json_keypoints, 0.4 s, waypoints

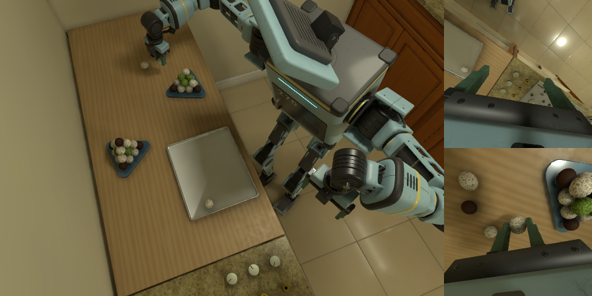R 285 -644 83, 0 -1 -100, -11 99 -1, 32. L 380 293 324, 0 0 -100, 0 100 0, 110. Base. Camera 772 315 1151, -32 -35 -88, -74 68 -1
{"right": {"points": [285.0, -642.8, 202.5, 288.0, -670.5, 82.9, 282.2, -618.3, 82.2]}, "left": {"points": [380.7, 293.3, 443.8, 380.3, 358.3, 323.8, 380.4, 228.3, 323.8]}, "base": [0.0, 0.0, 0.000]}

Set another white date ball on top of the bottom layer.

{"right": {"points": [298.1, -540.3, 226.1, 295.3, -566.3, 106.3, 302.1, -515.9, 106.0]}, "left": {"points": [380.2, 293.1, 444.9, 380.1, 358.0, 324.9, 380.2, 228.0, 325.0]}}
